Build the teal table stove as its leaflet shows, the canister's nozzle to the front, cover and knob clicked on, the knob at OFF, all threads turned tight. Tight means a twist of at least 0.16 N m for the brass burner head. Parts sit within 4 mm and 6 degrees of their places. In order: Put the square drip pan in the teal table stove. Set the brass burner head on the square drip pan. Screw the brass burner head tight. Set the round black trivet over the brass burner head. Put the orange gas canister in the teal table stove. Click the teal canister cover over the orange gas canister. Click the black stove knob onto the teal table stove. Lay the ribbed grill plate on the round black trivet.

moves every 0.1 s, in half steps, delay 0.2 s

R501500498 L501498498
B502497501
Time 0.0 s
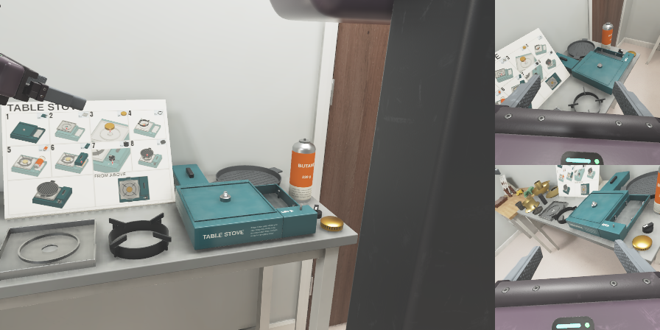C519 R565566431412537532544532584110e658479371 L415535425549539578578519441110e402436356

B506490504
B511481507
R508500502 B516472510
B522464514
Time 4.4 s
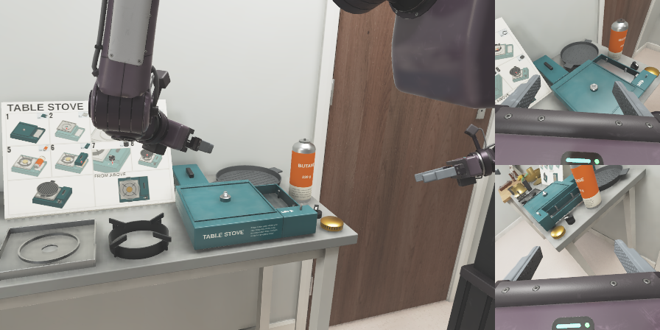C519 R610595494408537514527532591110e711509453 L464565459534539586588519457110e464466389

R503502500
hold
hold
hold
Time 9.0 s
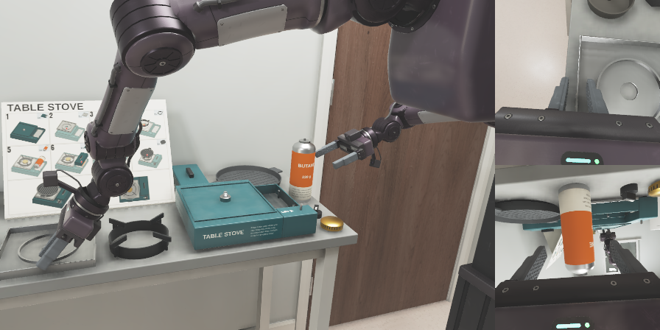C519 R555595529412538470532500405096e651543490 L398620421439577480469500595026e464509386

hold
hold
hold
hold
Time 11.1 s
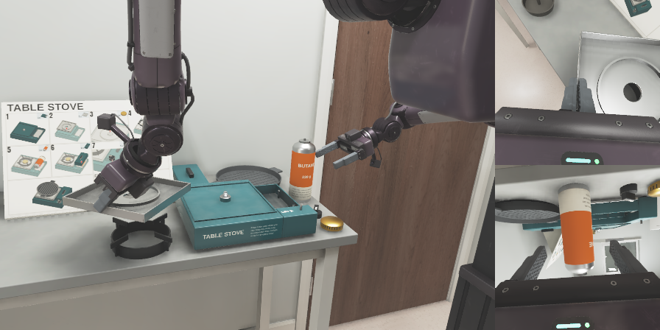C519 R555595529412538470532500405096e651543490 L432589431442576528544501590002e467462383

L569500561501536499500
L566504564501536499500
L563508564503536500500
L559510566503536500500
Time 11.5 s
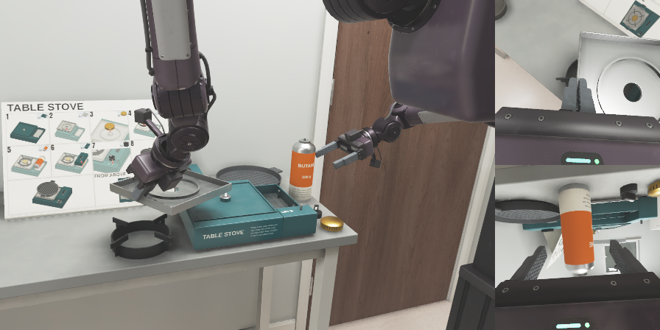C519 R555595529412538470532500405096e651543490 L446590445452577542567501574002e466465383

L555512571503536500500
L550514574503536497500
L544516577503536497500
L537516576501536499500
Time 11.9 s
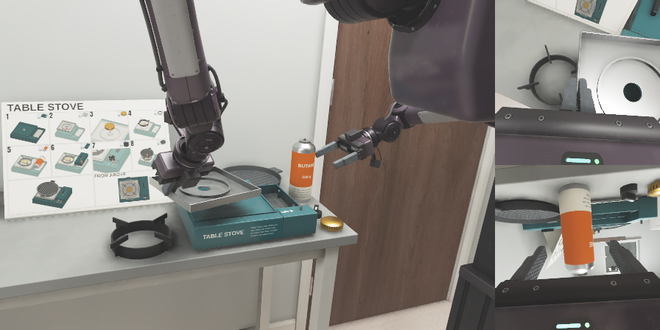C519 R555595529412538470532500405096e651543490 L456593459464577553583501556002e464475383

L528514568501532499500
L517510556503526497500
L509504532503514497500
hold
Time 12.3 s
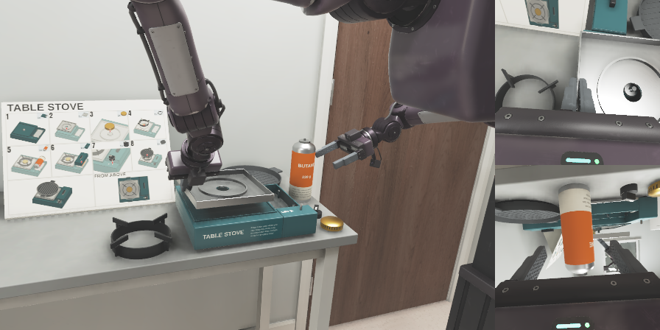C519 R555595529412538470532500405096e651543490 L462597474478577560594501534002e463487381

hold
hold
hold
hold
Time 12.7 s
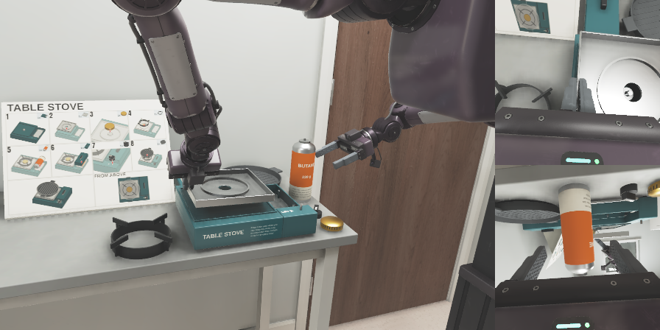C519 R555595529412538470532500405096e651543490 L462597476479577561595500532002e463488381

L504512498501500496500
L506526500503500494500
L504528498
L504520498
L504512498
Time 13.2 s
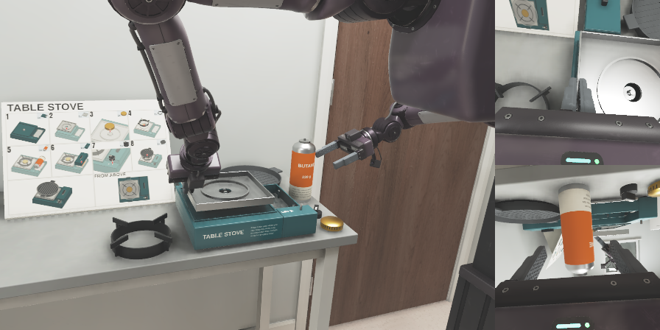C519 R555595529412538470532500405096e651543490 L462601476481577561595498532002e463493381

L504510498501500499519
L504506498
hold
L501498499
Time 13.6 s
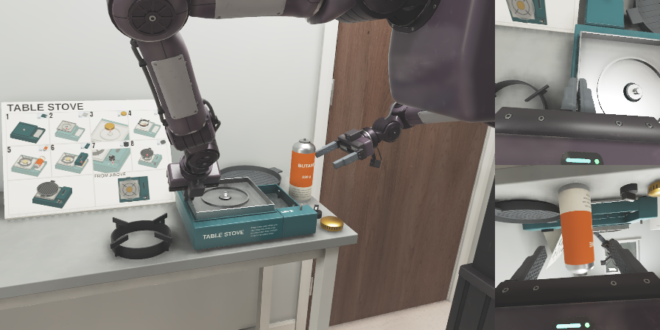C519 R555595529412538470532500405096e651543490 L462605476481577561595498532002e463497381

hold
hold
hold
hold
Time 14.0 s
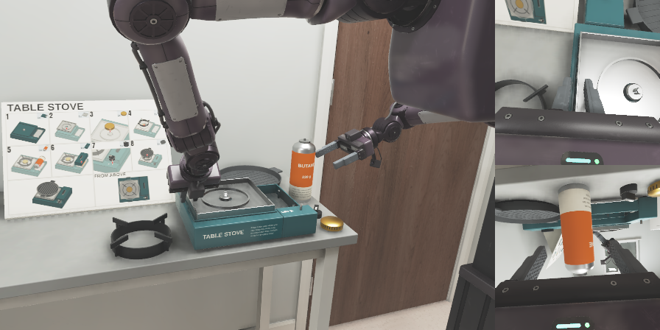C519 R555595529412538470532500405096e651543490 L462605476481577562595497532021e463496381

L507468493497500500540
L516440488496498499540
L549446493493490493540
L586470499487480488530
L605486505482476484500
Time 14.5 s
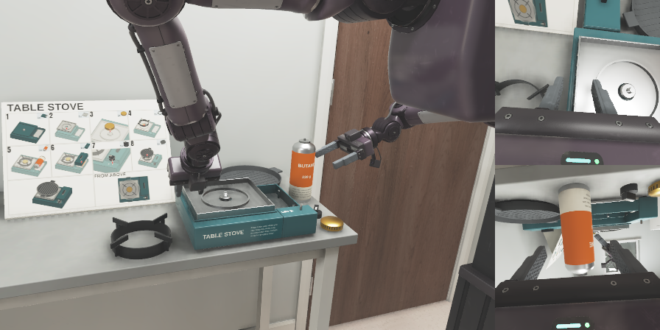C519 R555595529412538470532500405096e651543490 L464598474481578559594497534057e463487381

L608494505481474486500
L609500504481474486500
L612502504481476486500
L612504504481476486500
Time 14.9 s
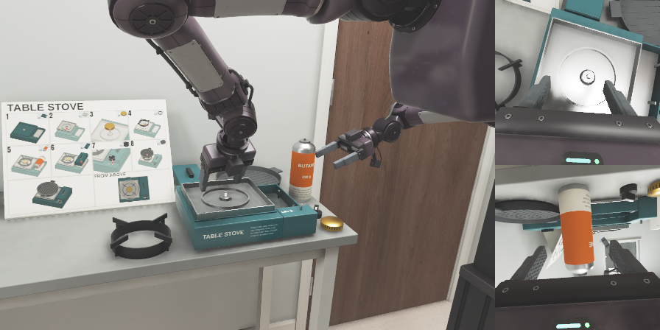C519 R555595529412538470532500405096e651543490 L490595475481588543584492553080e464505383

L605506505481476486500e547630601
L584506505487480488500e538578601
L561502506490488491500e514520593
L551504500490490494500e491478594
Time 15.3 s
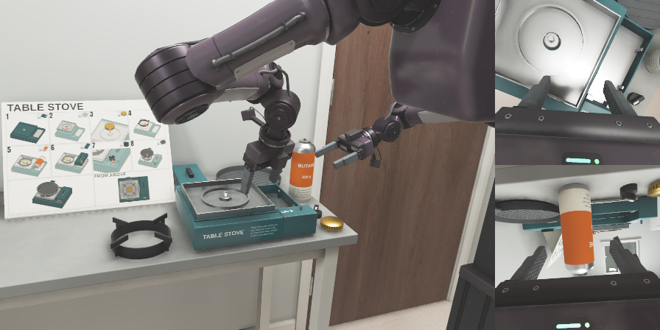C519 R555595529412538470532500405096e651543490 L511596477484594530573491568080e472530400

L544504499491490495500e487458596
L544504499493490493500e495456590
L567506500488484489500e510460608
L589510502482478487500e534466627
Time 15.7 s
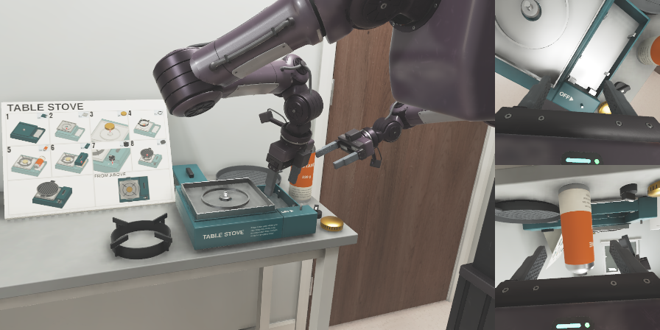C519 R555595529412538470532500405096e651543490 L520597477486596523568492572080e470523420

L604514504481476486500e552478622
L609518504481476486500e561486606
L596526500482478487500e560488583
L577532501487480488500e549490560
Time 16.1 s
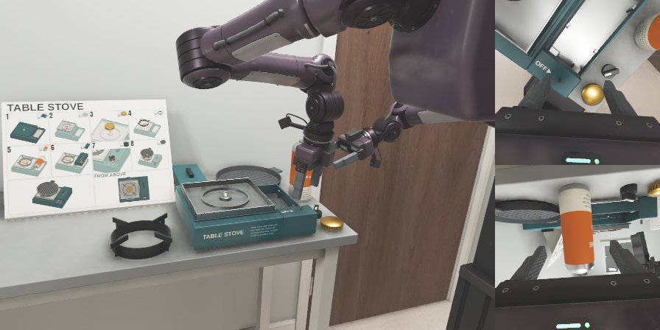C519 R555595529412538470532500405096e651543490 L540600478493599510555495583080e481518445

L547524499491486492500e529494534
hold
L501500499500500497500
hold
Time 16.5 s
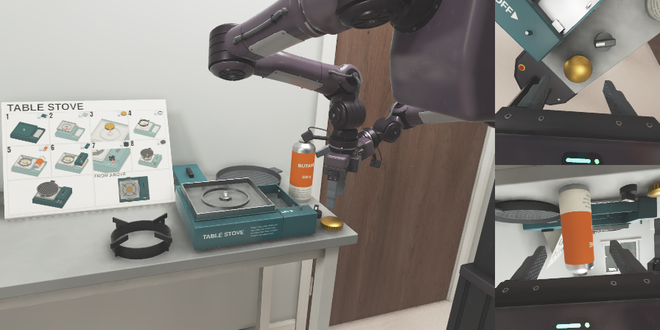C519 R555595529412537470532500405096e651543490 L553605479499600500544500590080e488516454

hold
hold
hold
hold
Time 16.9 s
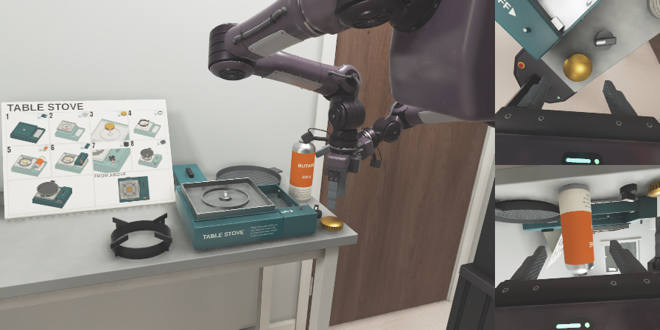C519 R555595529412537470532500405096e651543490 L553606479500600500544500590080e487517454

L498498496
hold
hold
L497530500e506500505
L495558503
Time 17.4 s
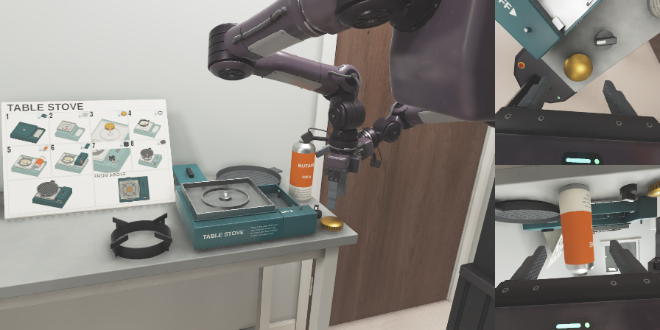C519 R555595529412537470532500405096e651543490 L553606479500600500545499590080e487517453

L495560503
L497550500
L499542499
L500536497501500501460
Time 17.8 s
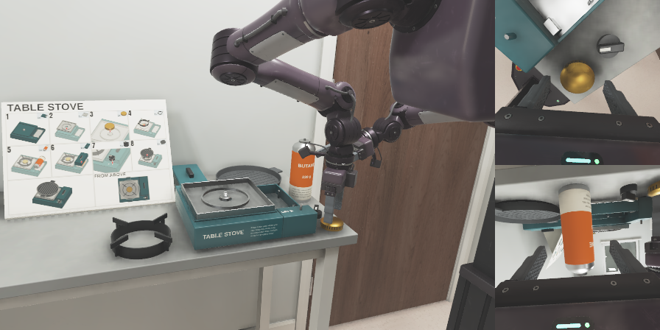C519 R555595530412537470532500405096e651543490 L552618480500600500545500590080e489520453

L500520497501500501460
L501506499500500500460
hold
hold
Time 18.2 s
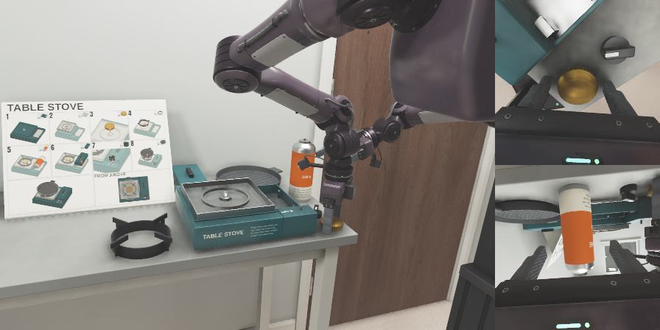C519 R555595529412537470532500405096e651543490 L552623480500600500545500590079e490522453

L499498499500500500460
L499498499500500500460
L499498499500500500490
L500498497500500500490
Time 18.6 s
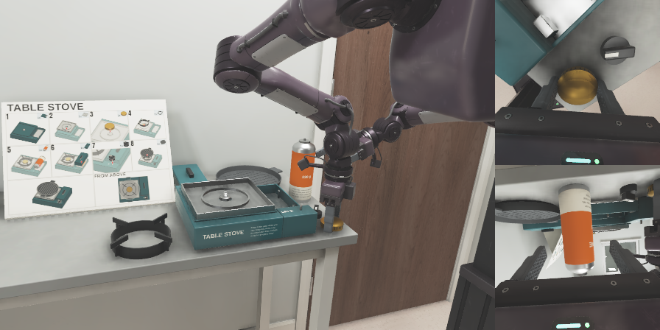C519 R555595529412537470532500405096e651543490 L552623480500600500545500590056e490522453

L501498499500498500490
hold
hold
L499472499500496500500
L497444497500490500500
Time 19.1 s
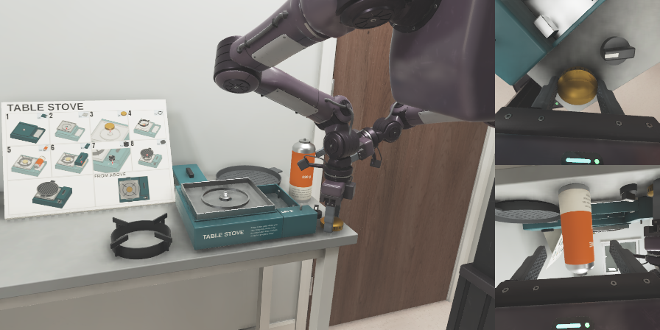C519 R555595529412537470532500405096e651543490 L552622480500600500543501590056e491523453

L487422499503480500500e476462500
L476412497500472500500e469436507
L459412498500468500500e465414506
L442422499500466500500e458406492
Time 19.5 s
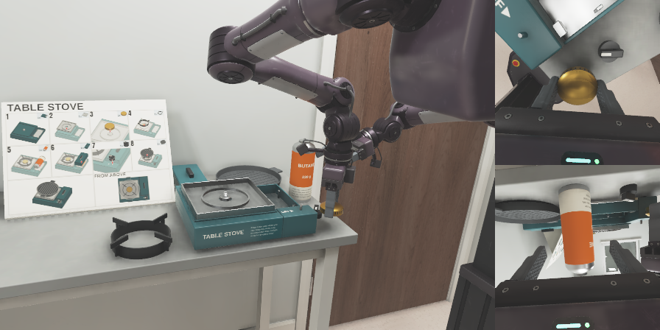C519 R555595529412537470532500405096e651543490 L550608480500600501531499595056e485514453

L426436501499466499500e451428467
L416450501499466499500e449458446
L409464500500466500500e451470438
L404476500500466500500
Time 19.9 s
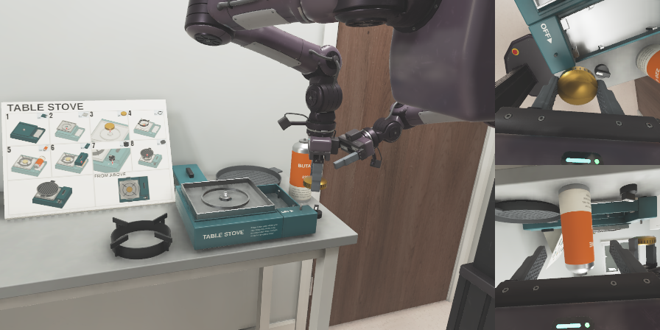C519 R555595529412537470532500405096e651543490 L534593480500600500505499600056e474499446

L402488501499468501500
L402496501499468501500
L402504501500468500500
L404510503501466501500
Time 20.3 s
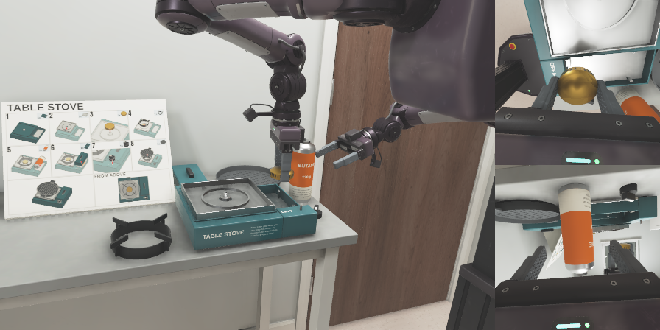C519 R555595529412538470532500405096e651543490 L510591481500600500477500597056e466495431

L405516501501466501500
L409522502500468500500
L426528501500472500500
L448528502501478501500
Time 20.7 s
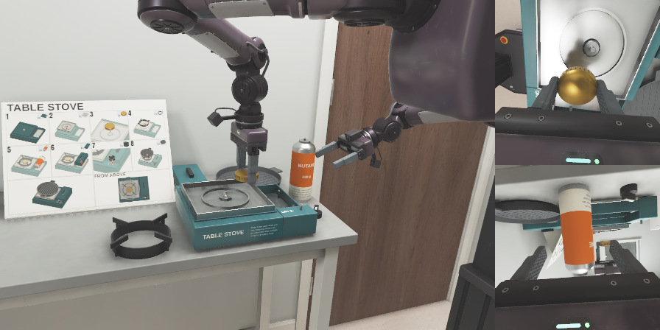C519 R555595529412538470532500405096e651543490 L490595481500600500454500589056e462495421

L472518499501488501500
hold
hold
hold
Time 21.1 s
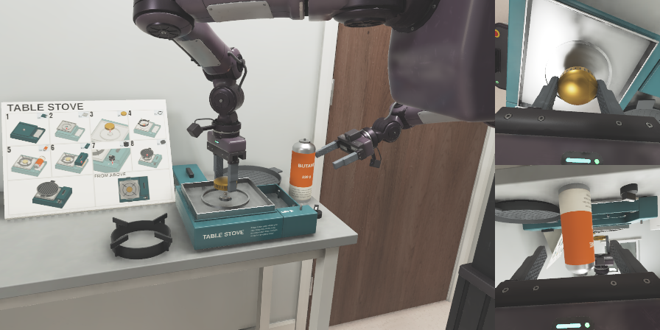C519 R555595529412538470532500405096e651543490 L484599482500600501447500585056e462497418

hold
hold
L503498500
L504496501
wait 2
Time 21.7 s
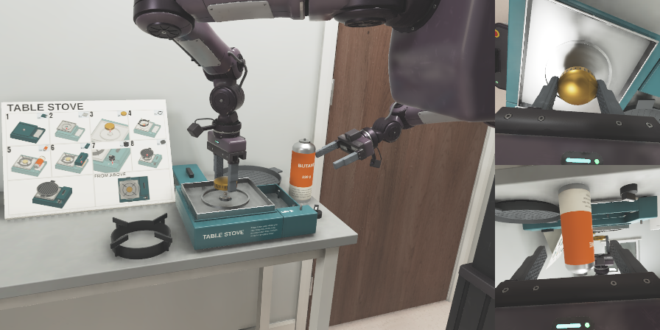C519 R555595529412538470532500405096e651543490 L484599482500600501447499585056e462497419

hold
L503512497
L503524497499500501500
L501524499
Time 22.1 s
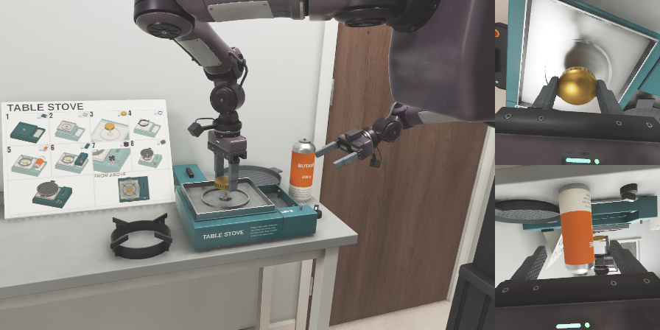C519 R555595529412538470532500405096e651543490 L484600482500600501447499585056e462497419

L501516499
hold
L503504497
hold
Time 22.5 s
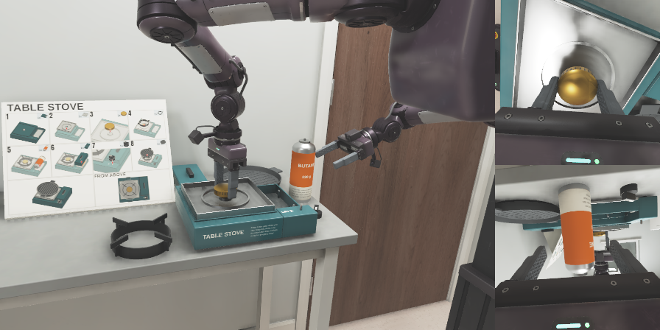C519 R555595529412538470532500405096e651543490 L484603482499600500447500585056e463499421

hold
L503504497501544499500
L503504497499586499500
L503504497499602499500e502490513
L503504497499604499500
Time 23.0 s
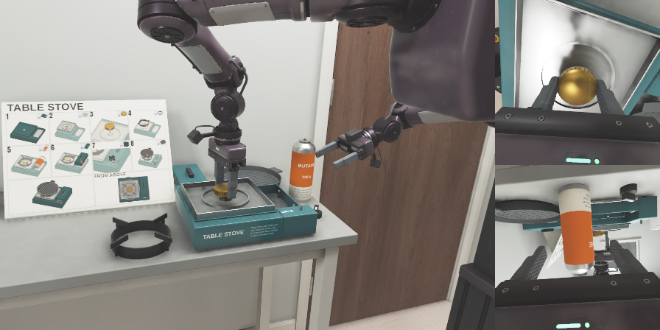C519 R555595529412538470532500405096e651543490 L484603482499600500467500594056e463498421

L503504497499604499500
L503504497499604499500
L504504496500604500500e504488517
L504504496500604500500
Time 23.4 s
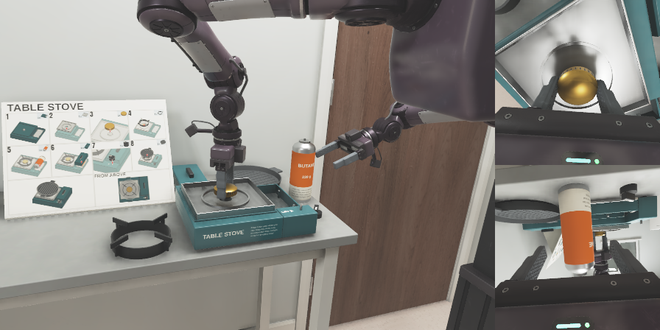C519 R555595529412538470532500405096e651543490 L484603482500600500542500591056e463496422

L504502496499604501500
L503502494499606501500
L503502494499606501500e505486521
L501502496499604501500
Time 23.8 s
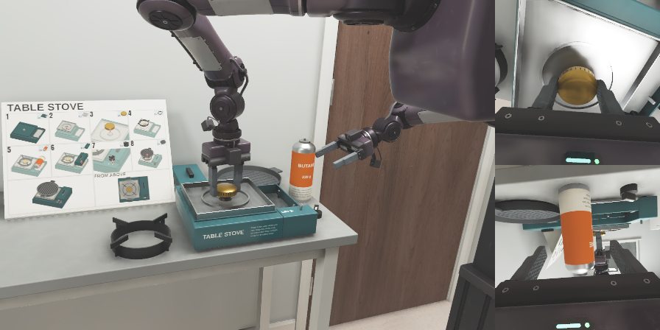C519 R555595529412538470532500405096e651543490 L484604482500600500594500534056e463493424

L501502496499604501500e503500508
L501502496499604501500
L501502496499604501500e503502508
L501502496499604501500
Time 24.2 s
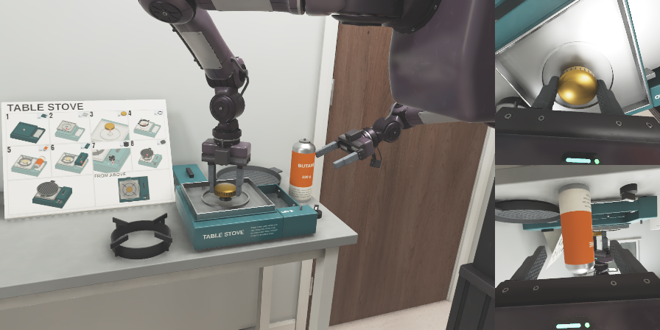C519 R555595529412538470532500405096e652543490 L484604482500600500586500449056e463491425

L501502496499604501500
L501502496499596501514
L501502496500560500500
L501502496500522500500
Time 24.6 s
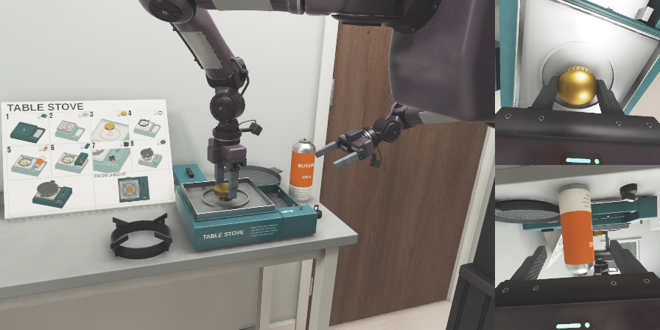C519 R555595529412538470532500405096e651543490 L485604482500600500535500406056e463489426

hold
hold
L501500499
L501498499501492501500
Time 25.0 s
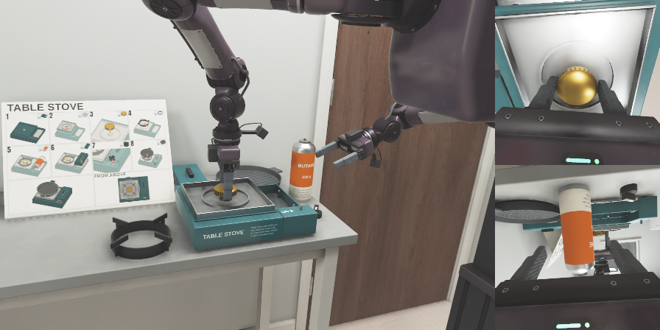C519 R555595529412538470532500405096e651543490 L484604482500600500518500402070e463489426

L501498499501456501500
L501498499500416500500
L501498499500398500500
L501498499500394500500
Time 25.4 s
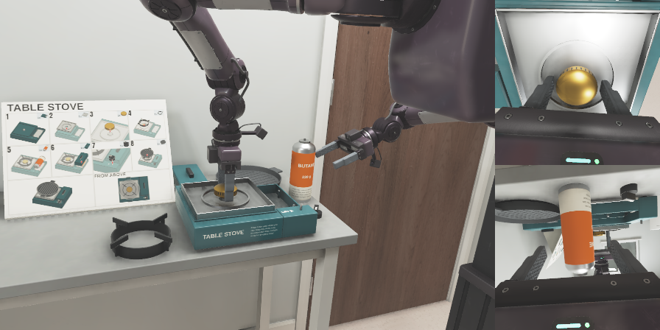C519 R555595529412538470532500405096e652543490 L484604482500600500540500408070e463491425

L501498499500394500500
L503498497500396500500
L501500499500396500500
L501500499500394500500e501510501
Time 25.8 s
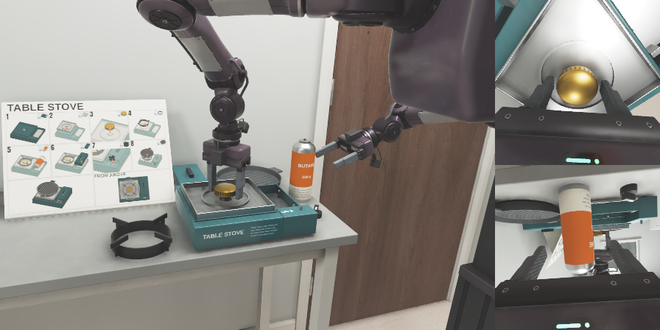C519 R555595529412538470532500405096e652543490 L484604482500600500594500465070e463495423

L501498499501394501500
L501498499501396501500
L503498497500396500500
L503498497500396500500
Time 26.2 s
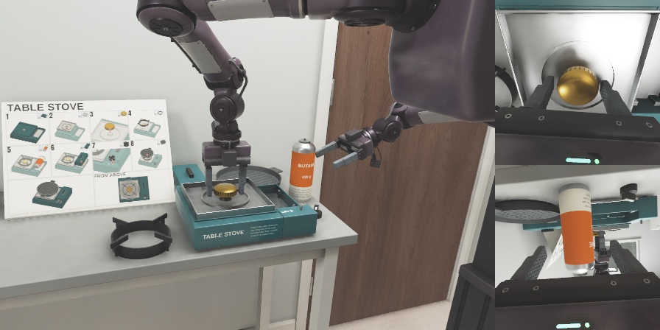C519 R555595529412538470532500405096e651543490 L484604482500600500586500551070e463497421

L503498500500394500500e502506504
L503498500500394500500
L503498500500396500500
L501500496500396500500
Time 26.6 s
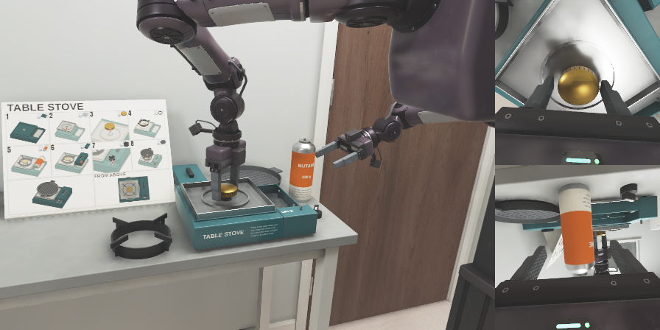C519 R555595529412538470532500405096e651543490 L484604482500600500532500595070e463499420

L501498499500394500500
L501498499500394500500
L501498499500396500500
L501498499500396500500e502504504
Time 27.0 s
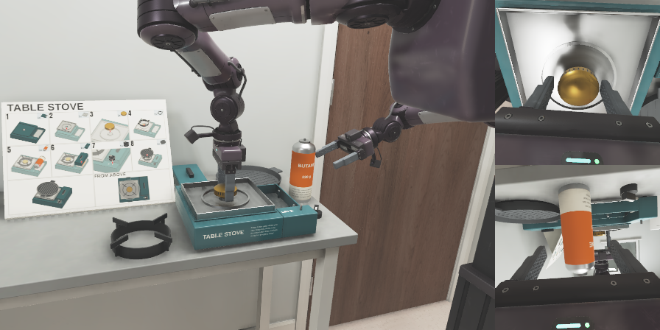C519 R555595529412538470532500405096e651543490 L484604482500600500455500589070e463502419

L501498499500394500500
L503498500500394500500
L503500497500396500500
L501498499500396500500
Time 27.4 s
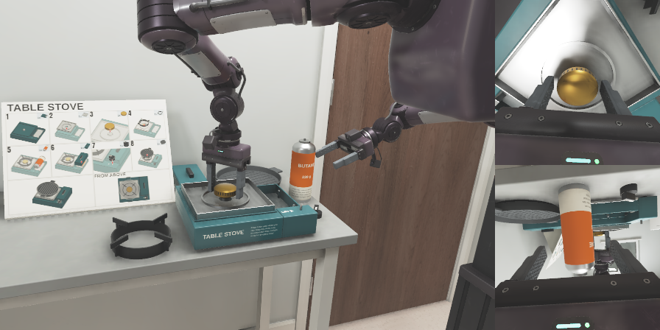C519 R555595529412538470532500405096e651543490 L484604482500600500402500520070e463504418

L501498499500394500500
L501498499500402500460
L501498499500436500460e502502507
L501498499500472500460
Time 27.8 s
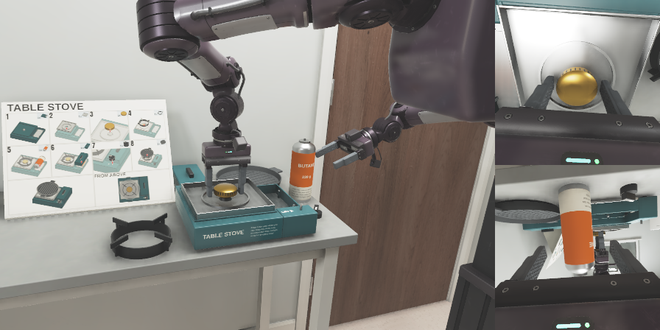C519 R555595529412538470532500405096e651543490 L484604482500600500412500453070e463506417

hold
hold
L504498498500500500460
L503498497499500501490
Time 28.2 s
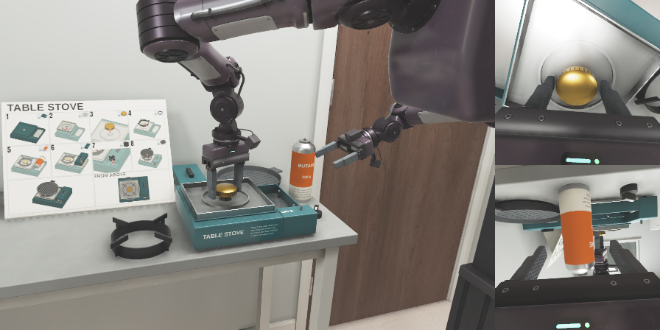C519 R555595529412538470532500405096e651543490 L484604482500600500424500435056e463506417

L503498497499500501490
L503498497500500500490
hold
hold
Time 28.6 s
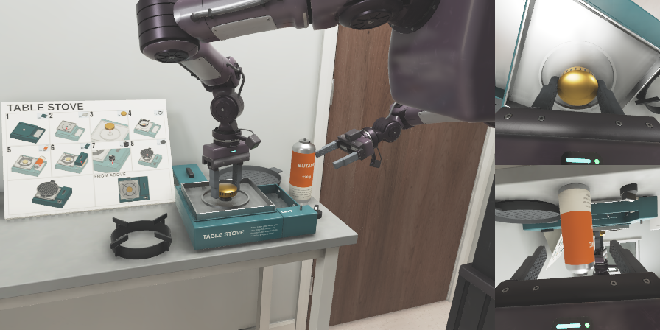C519 R555595529412538470532500405096e651543490 L484604482500600500424500435056e463506417

L503498497499544501500
L503498497499588501500
L503498497500604500500
L503498497500606500500
L503498497500606500500e501490511
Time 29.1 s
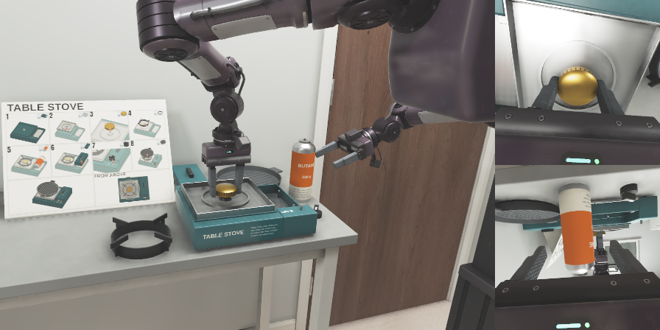C519 R555595529412538470532500405096e652543490 L484604482500600500402500481056e463505418

L503498497500606500500
L503498497500606500500
L503498497500604500500
L503498497500604500500e501490511
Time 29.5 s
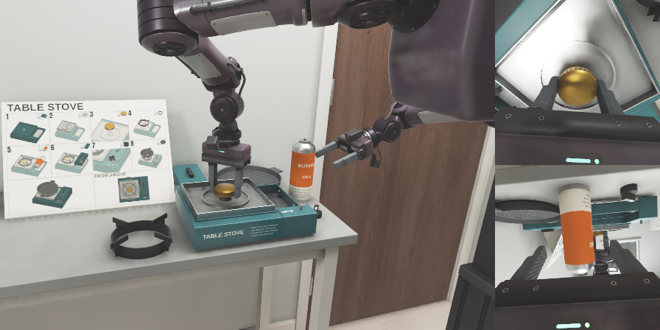C519 R555595529412538470532500405096e651543490 L484604482500600500425500566056e463503419

L503498497500606500500
L503498497500606500500
L503498497500604500500e501488511
L503498497500604500500
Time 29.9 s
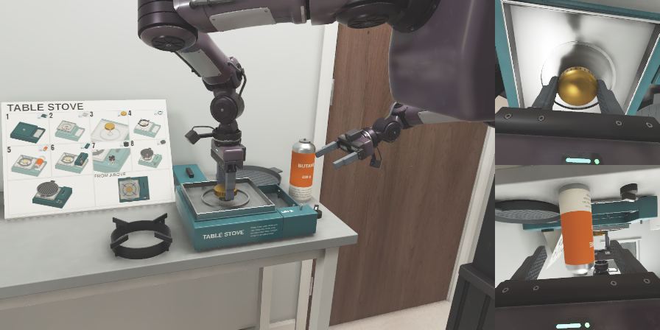C519 R555595529412538470532500405096e651543490 L484604482500600500484500599056e463501420

L503498497500606500500
L503498497500606500500
L503498497500604500500e502486515
L503498497500604500500
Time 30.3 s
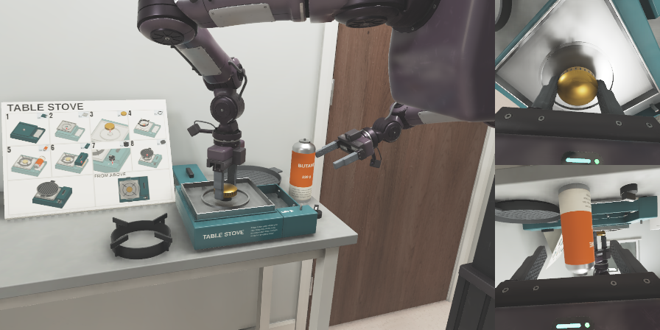C519 R555595529412538470532500405096e651543490 L484604482500600500560500580056e463499421

L503498497500604500500
L503498497500604500500
L503498497500606500500
L501498496500606500500e504486517
